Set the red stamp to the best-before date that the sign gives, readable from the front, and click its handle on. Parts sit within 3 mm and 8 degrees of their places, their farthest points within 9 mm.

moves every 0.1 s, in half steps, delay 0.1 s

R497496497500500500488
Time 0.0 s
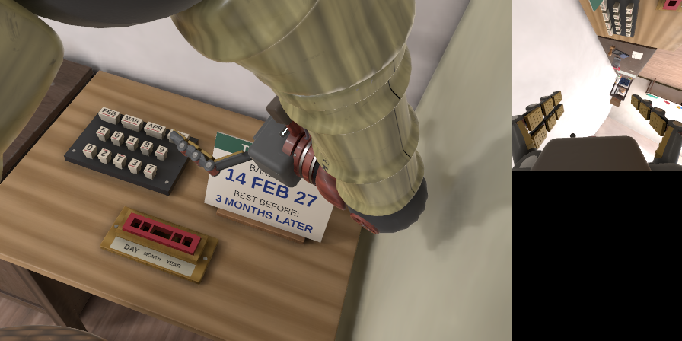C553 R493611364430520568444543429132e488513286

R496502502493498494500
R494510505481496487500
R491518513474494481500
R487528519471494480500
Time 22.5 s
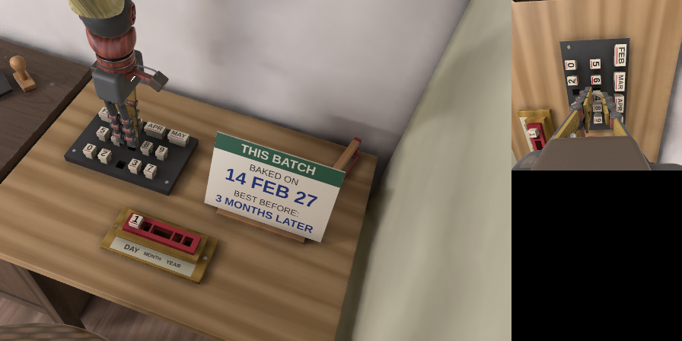C553 R451679409500600500533499594019e447532339

R506444471498500501500
R514460450
R521478429
R527492409
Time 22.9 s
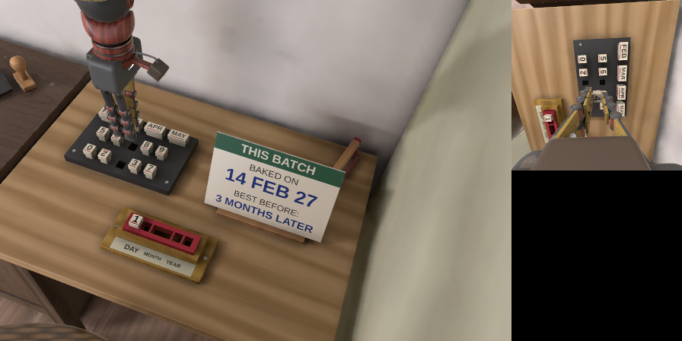C553 R453670401500600500533500594019e448524331

R530494396
R532496391
R531496389
R529498395
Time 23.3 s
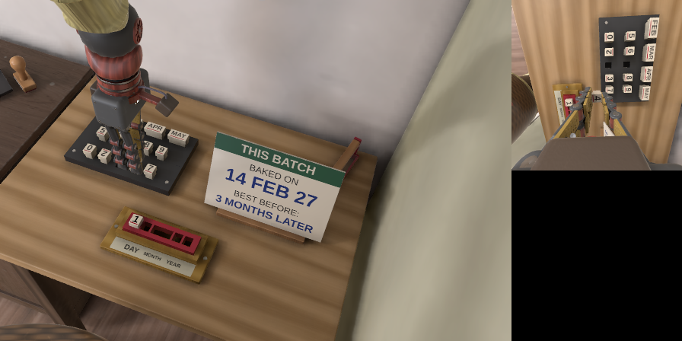C553 R459669380500600501533499594019e451517319

R528500402
R523510419
R516520442
R509526467
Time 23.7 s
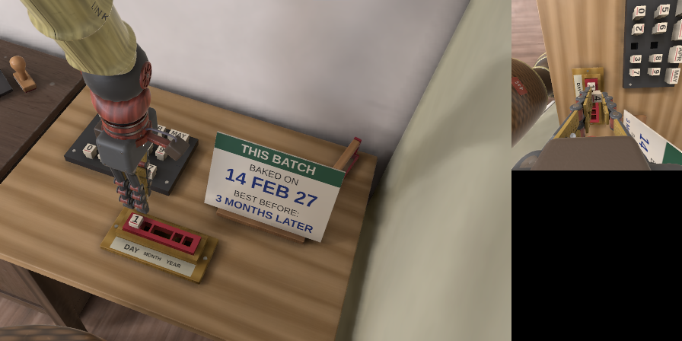C553 R464670363500600501533500594019e453512309

R504524485
R502512495
hold
hold
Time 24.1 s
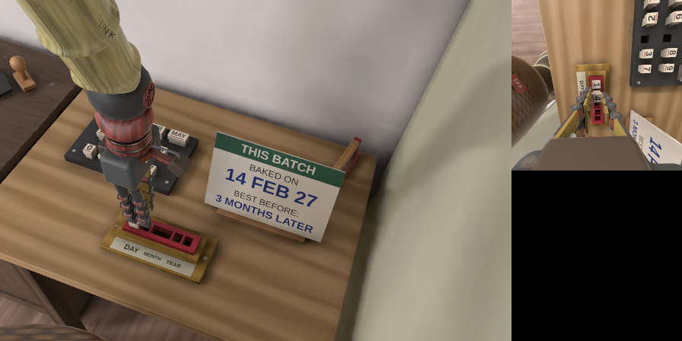C553 R465675359500600500533500594019e454514311

hold
R499498498
hold
R497500499
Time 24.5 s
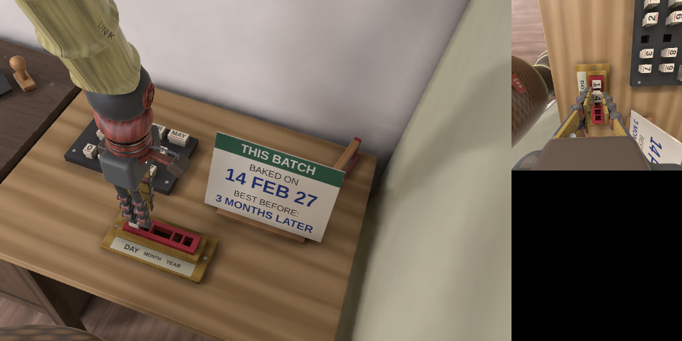C553 R465675359500600500533500594019e454514311

hold
hold
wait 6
R501504497
R504510498
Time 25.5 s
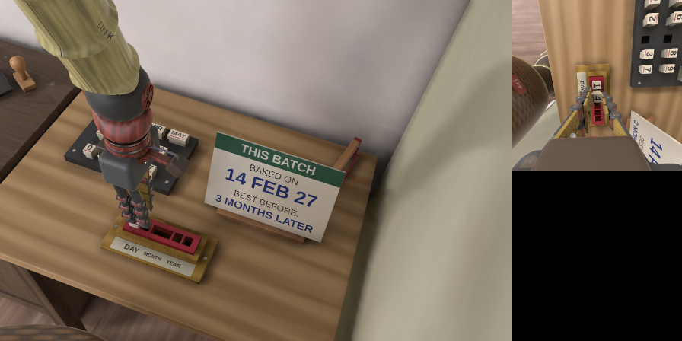C553 R465676359500600500533500594019e454514311

R505514498
R505512498
R501510497
R497508499
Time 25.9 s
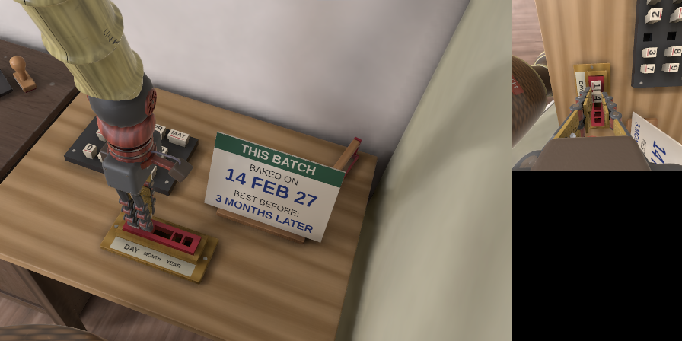C553 R465679359500600500533500594019e455516313

R499504498
R501500497
hold
R501500497
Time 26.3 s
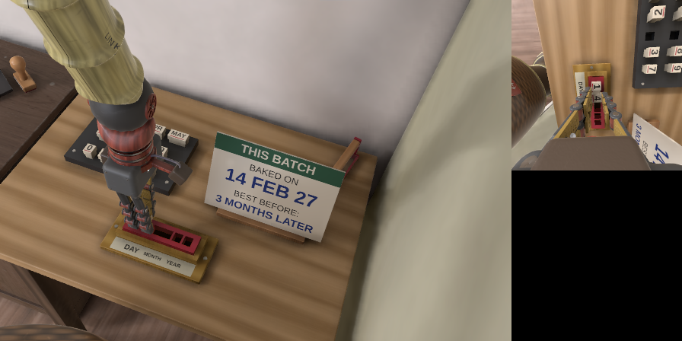C553 R465680359500600500533500594019e455517314

R502502499
R500502500
R499500498
hold
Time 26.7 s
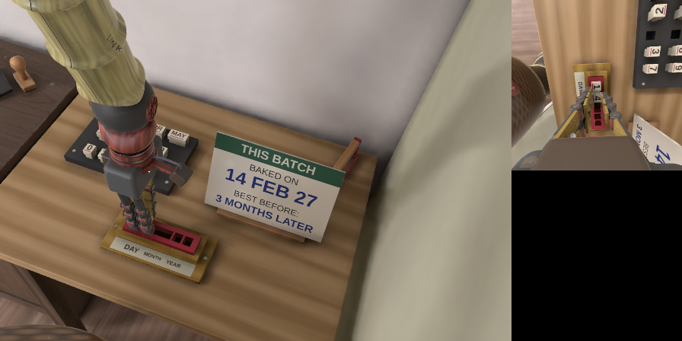C553 R466681359500600500533500594019e456518315

hold
hold
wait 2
R500498496
R500502496
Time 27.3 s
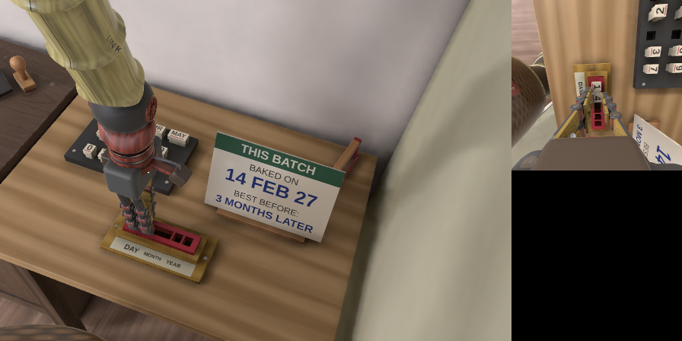C553 R465681359500600500533500594019e456518315

R501506497
R501510497
R499510498
R500510500
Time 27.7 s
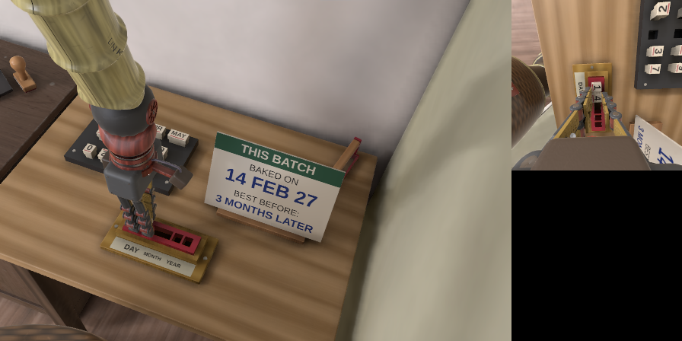C553 R465683358500600500533500594019e456519316

R501506502
R500502500
hold
hold
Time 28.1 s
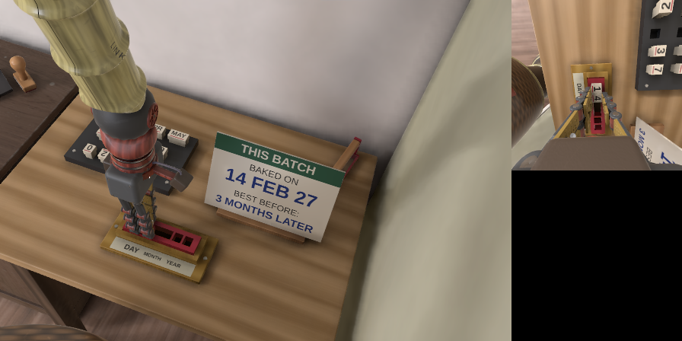C553 R465684359500600500533500594019e456520318

R499498498501500502517
hold
R499498498500500500500
hold
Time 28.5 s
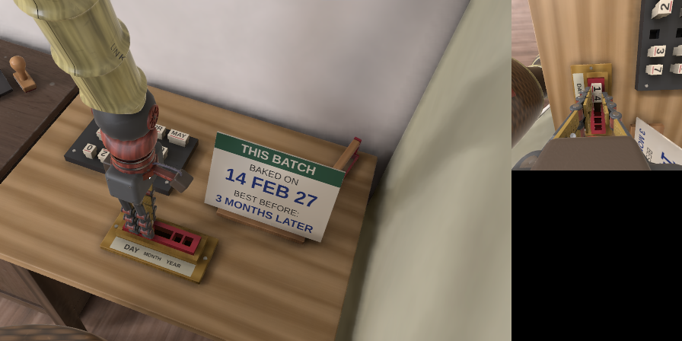C553 R465684359500600500533500594019e456520318

hold
hold
hold
hold
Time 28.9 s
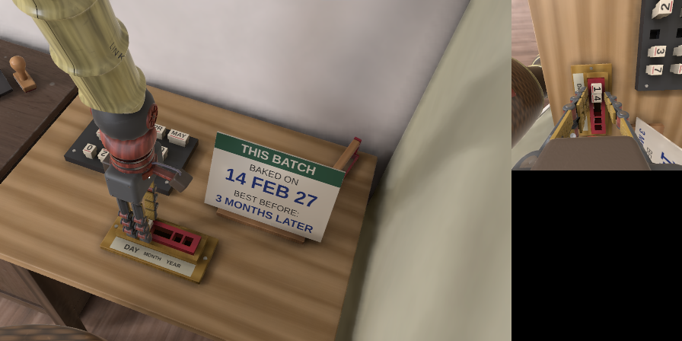C553 R465684359500600500533500594036e456520318

R501494497
R501484497
R501468502
R501454508
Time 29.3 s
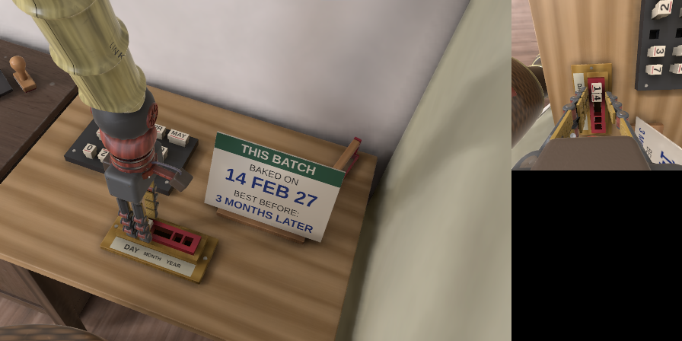C553 R465683359500600500533500594036e456519317

R504452524
R507466541
R511482563
R514492584
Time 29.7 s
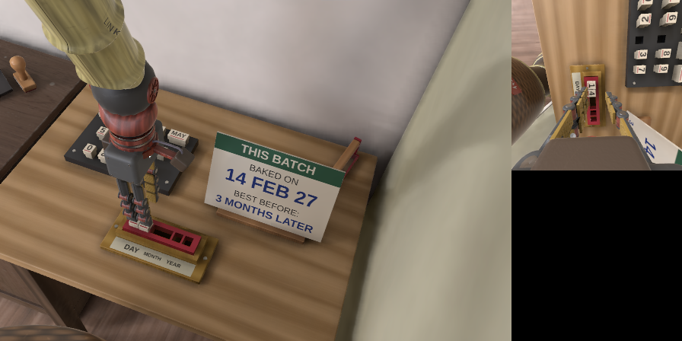C553 R466675363500600500533500594036e455515313

R516496598
R516498603
R516498603
R516498603
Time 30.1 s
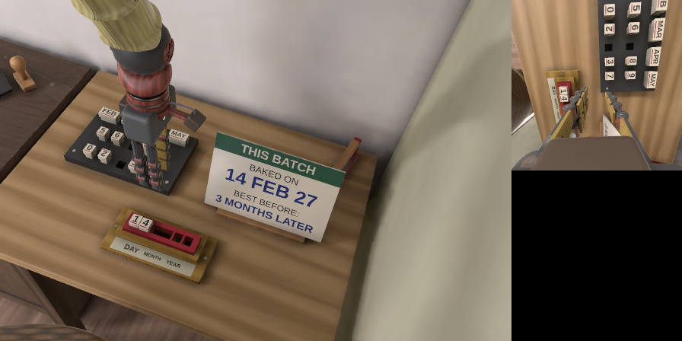C553 R469675383500600499533501594036e457521323

R517498600
R516498598
R513504582
R508514562
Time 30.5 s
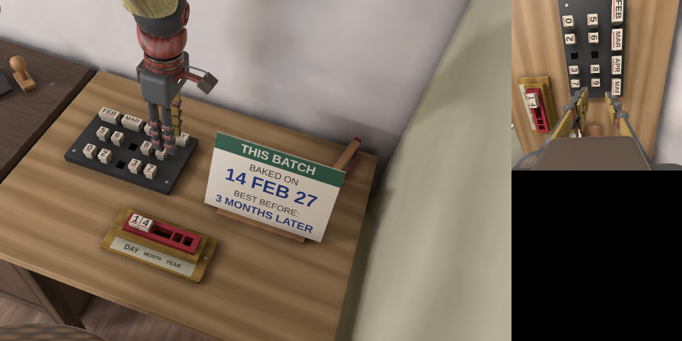C553 R473675404500600499533501594036e459529335

R506520537
R503520516
R502514504
hold
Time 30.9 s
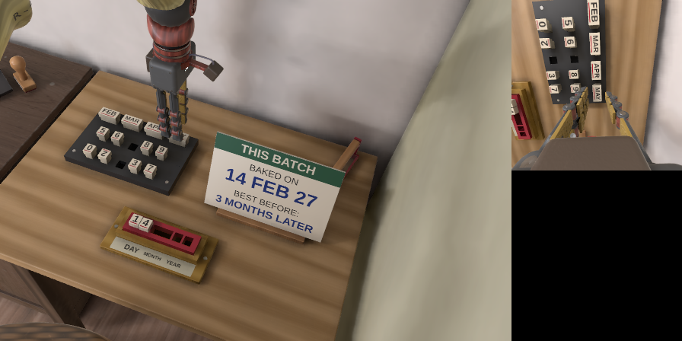C553 R474679414500600499533501594036e460536341

hold
hold
R499498498
hold
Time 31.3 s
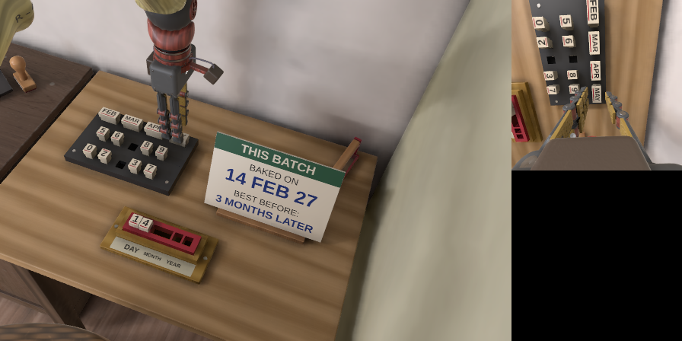C553 R474680414500600500533500594036e460536341

R499504498
R501510497
R503516497
R502518499
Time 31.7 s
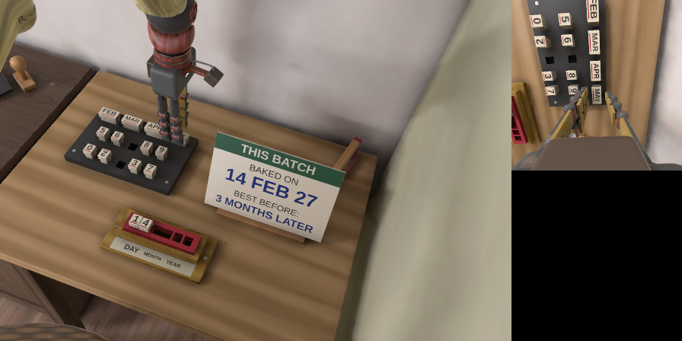C553 R474682414500600500533500594036e460537342

R501516497
R498512496
hold
hold
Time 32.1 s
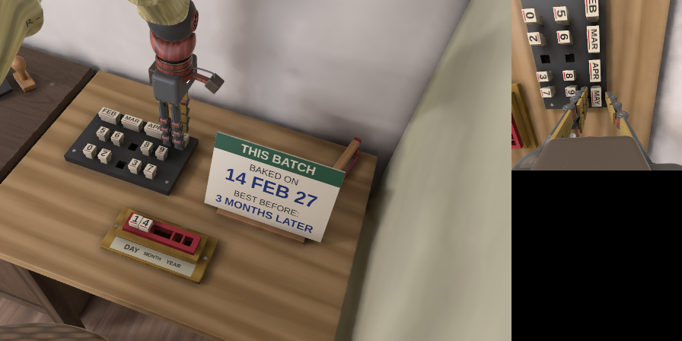C553 R475685414500600500533500594036e460539344

R499496498500500500464
hold
hold
hold
hold
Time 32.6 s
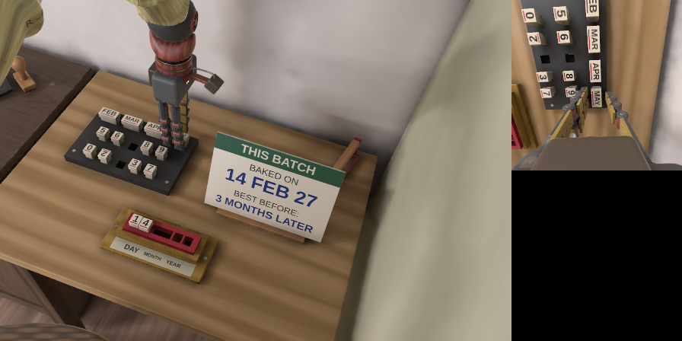C553 R474686414500600500533500594035e460540344

hold
hold
hold
hold
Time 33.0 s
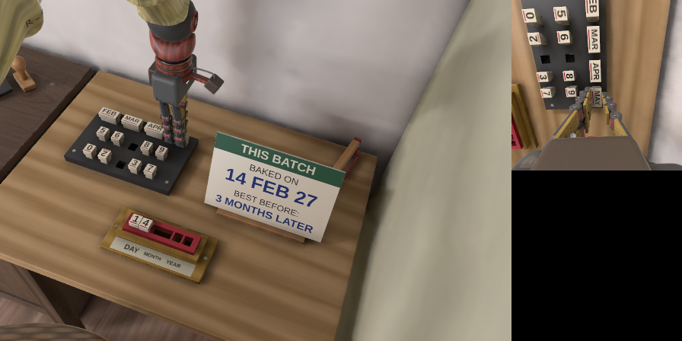C553 R474685414500600500533500594020e460539344

hold
hold
hold
hold
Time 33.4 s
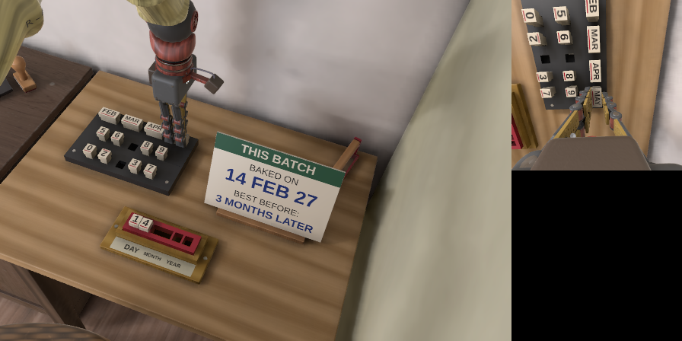C553 R474686414500600500533500594019e460540344

hold
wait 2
Re502500510
hold
hold
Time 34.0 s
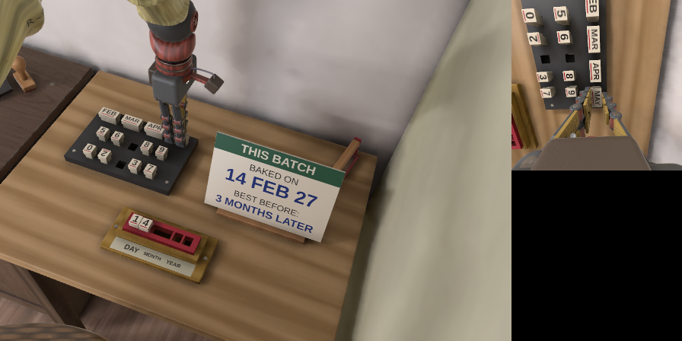C553 R474686414500600500533500594019e460539344

hold
R501486497
R501474497
R499456498
R498446496
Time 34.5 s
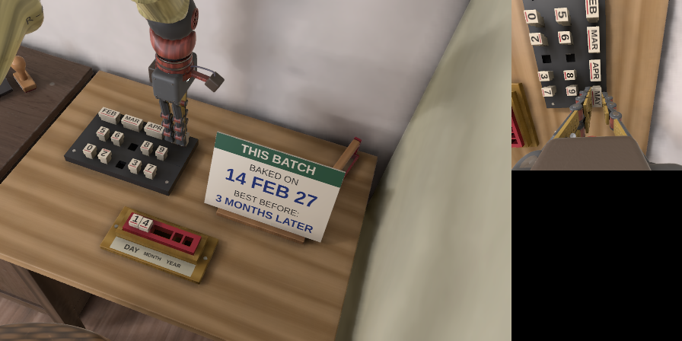C553 R475683414500600500533500594019e460538343

R498440490
R499442478
R498456457
R498472437
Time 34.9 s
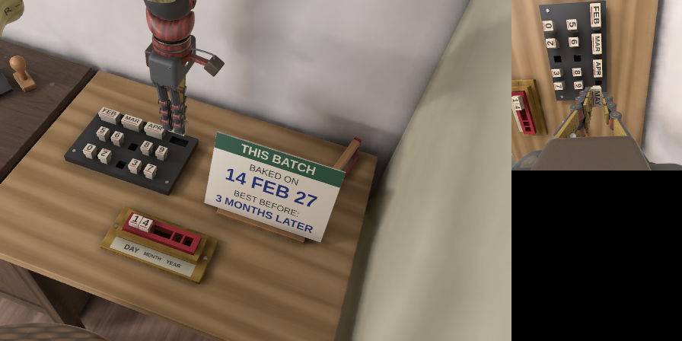C553 R474672412500600500533500594019e459531337

R496488414
R496494399
R495496392
R497496392
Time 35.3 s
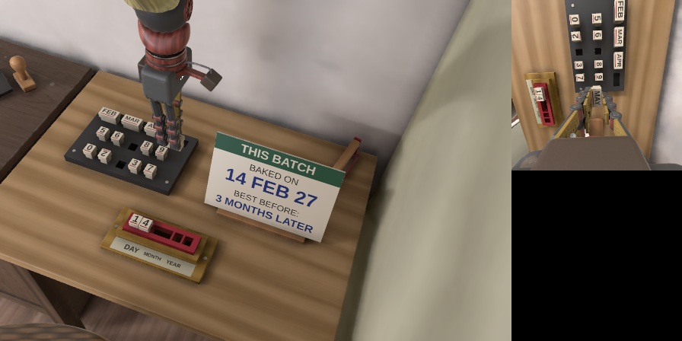C553 R474669396500600500533500594019e458522327

R495496392
R495496392
R495498397
R496502405e501478462
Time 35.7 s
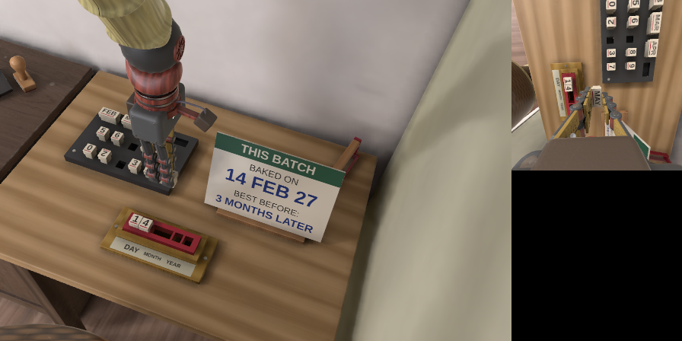C553 R473669374500600501533500594019e458515314

R497512425
R498522448
R498526470
R499522487
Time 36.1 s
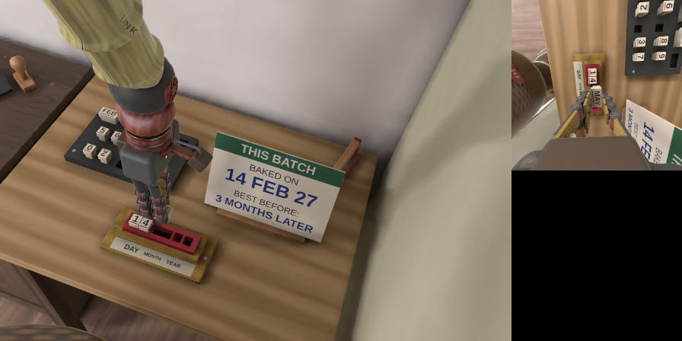C553 R472672358500600500533500594019e458512309

R500510496
hold
hold
hold
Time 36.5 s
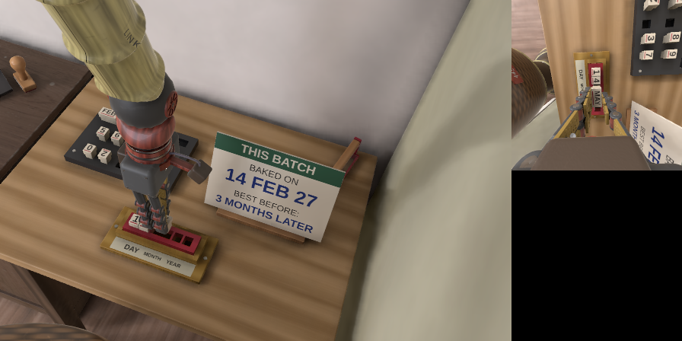C553 R472675356500600500533500594019e459514310

hold
hold
hold
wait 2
R501504497
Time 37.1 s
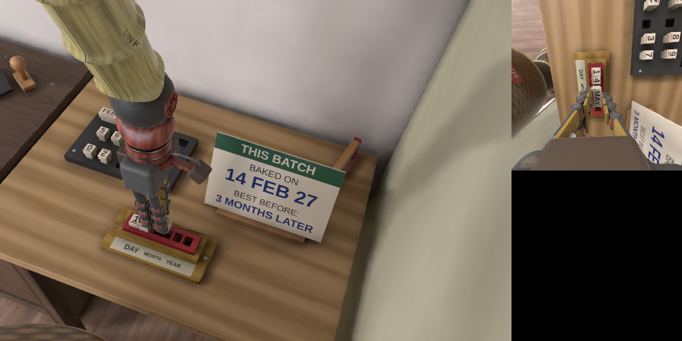C553 R472675356500600500533500594019e459514310

R503510497
R503514497
R503512497
R501510497
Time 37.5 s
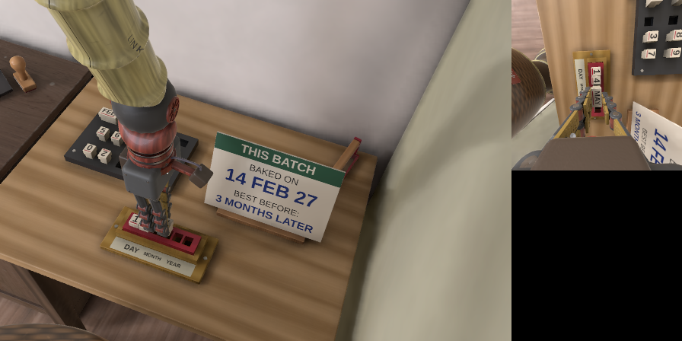C553 R473678356500600500533501594019e459515312

R497508499
R497504499
R501500497
hold
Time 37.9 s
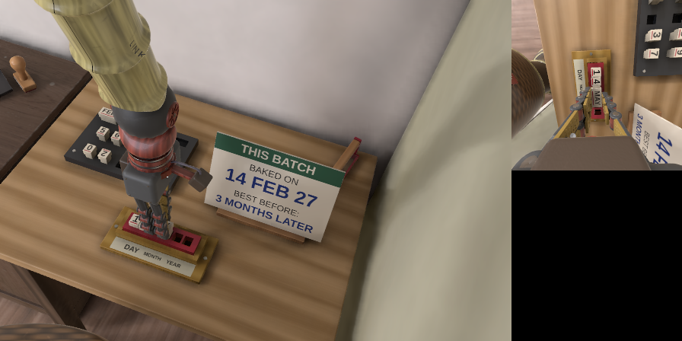C553 R473680356500600500533500594019e460517314

R501498497
R499502498
hold
R499502498
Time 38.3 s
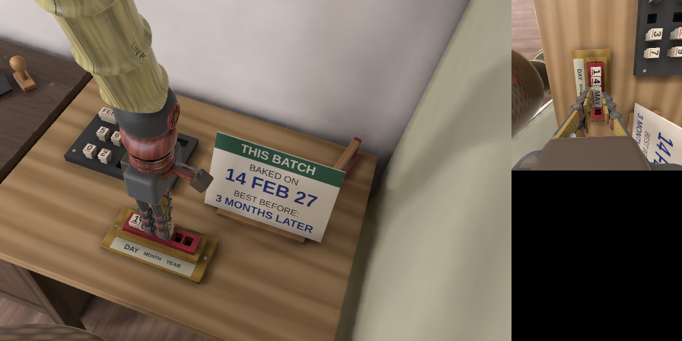C553 R473681356500600500533500594019e460517314

hold
hold
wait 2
R501496497
R501502497
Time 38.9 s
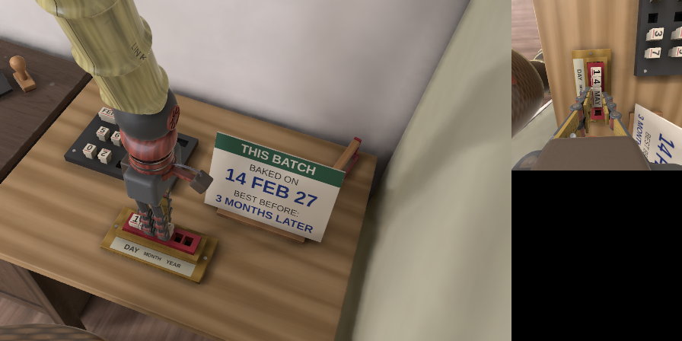C553 R473681356500600500533500594019e460517314

R501506497
R499510498
R499510498
R499508498
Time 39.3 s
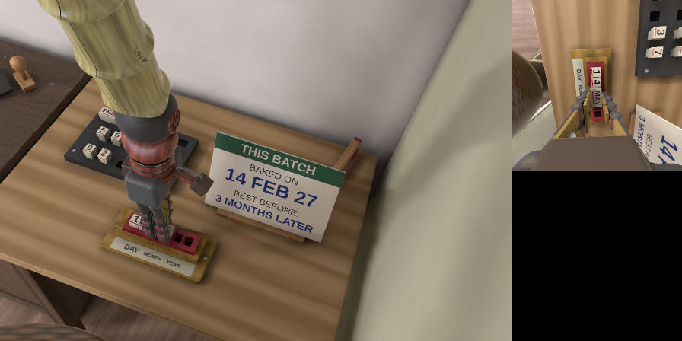C553 R473683356500600500533500594019e461518315

R499506498
hold
hold
hold
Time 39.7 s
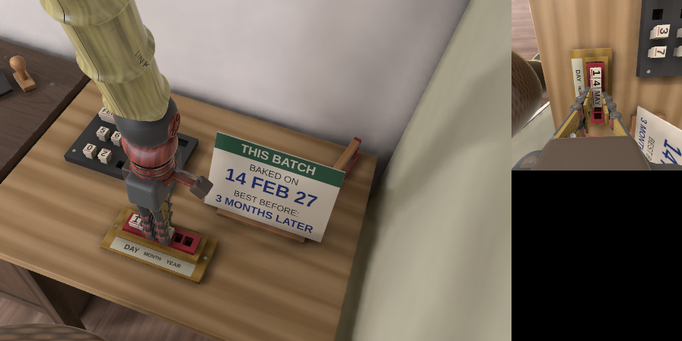C553 R473684356500600500533500594019e461519317

R500498500500500500517
hold
hold
hold
hold
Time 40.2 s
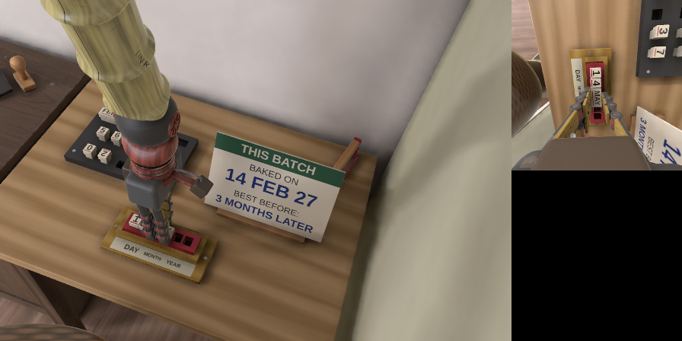C553 R473684356500600500533500594023e461519317

hold
hold
hold
R499492498
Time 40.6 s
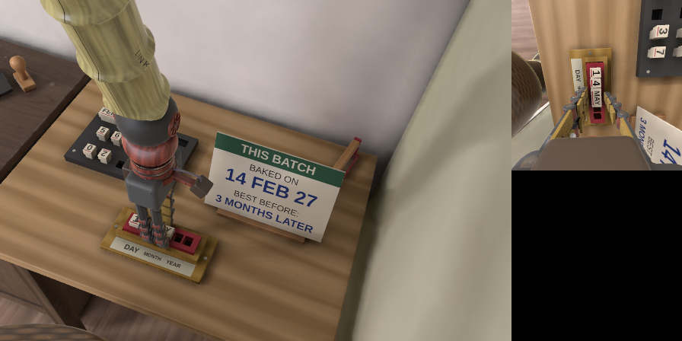C553 R473684356500600500533500594036e461519317

R499482498
R498468501
R494456505
R485454516
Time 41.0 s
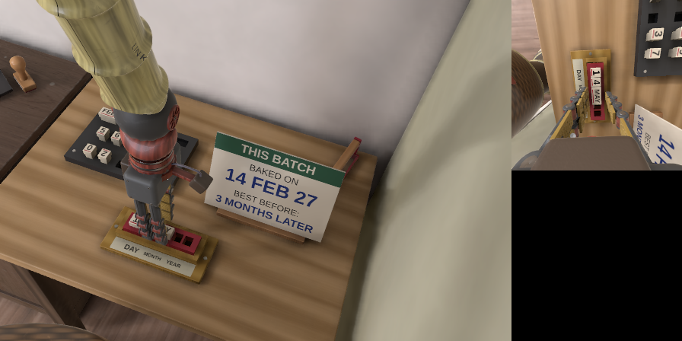C553 R473680356500600500533500594036e460517315

R475464531
R461480549
R447492566
R440498576
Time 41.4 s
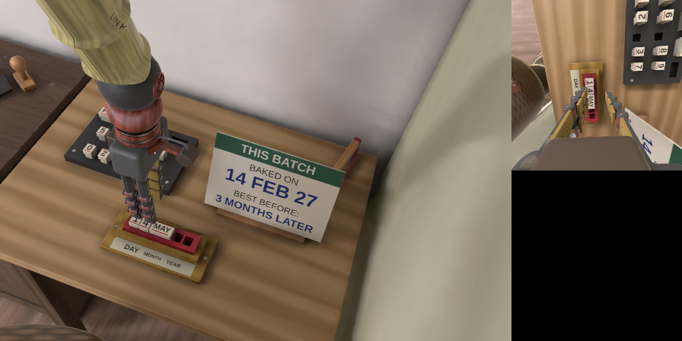C553 R468674363500600500533500594036e456514313

R435498580
R433498581
R433496581
R436498577
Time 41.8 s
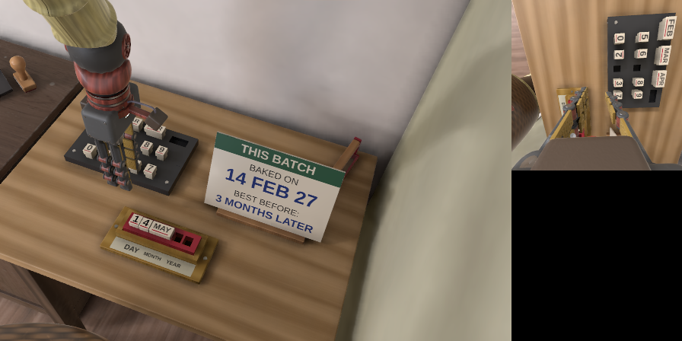C553 R452674382500600499533501594036e449518322

R440498576503500501500
R450504564
R462514548
R477522528
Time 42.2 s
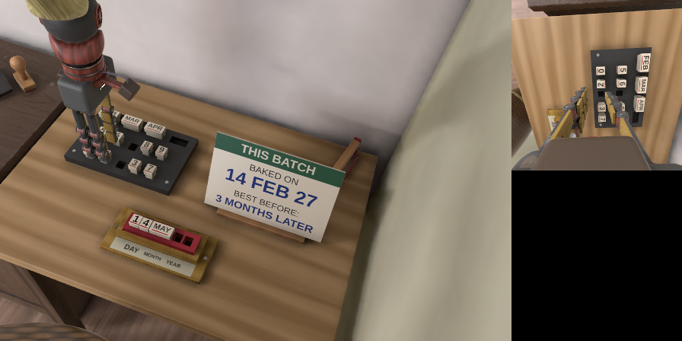C553 R440675396500600499533501594036e442524330

R491522513
R499516503
R501506497
hold
